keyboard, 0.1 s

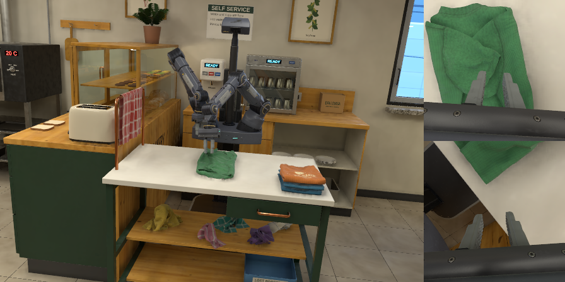R -41 560 2210, 1 100 -1, -60 0 -80, 33. L 18 580 1892, 3 94 -33, -93 15 33, 25. Base. Camera 1452, 2 27 96, 100 -6 0

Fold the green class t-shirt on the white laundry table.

R> d2 q1 L> d9 r1 w15 i1 e4 z3
